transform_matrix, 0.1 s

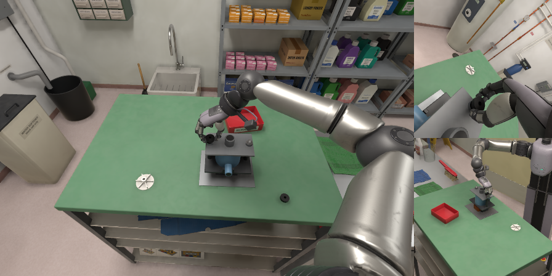R 502 -195 160, 0 0 -100, 38 92 0, 21, tips 13 22 104, 20 55 106, 5 55 105, -8 34 52. Base. Head -22 48. Camera 124 -31 617, 62 -25 -74, -38 -93 0
matrix: -0.923 0.385 -0.002 0.502 0.385 0.923 -0.001 -0.195 0.001 -0.002 -1.000 0.160; gripper: 0.021; thumb: 0.013 0.022 0.104; index: 0.020 0.055 0.106; middle: 0.005 0.055 0.105; ring: -0.008 0.034 0.052
base: 0.000 0.000 0.000
head: -0.385 0.837

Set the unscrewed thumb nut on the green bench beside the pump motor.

matrix: -0.999 -0.033 -0.002 0.502 -0.033 0.999 -0.001 -0.194 0.002 0.000 -1.000 0.162; gripper: 0.006; thumb: 0.013 0.034 0.101; index: 0.019 0.045 0.103; middle: 0.005 0.049 0.103; ring: -0.008 0.034 0.050
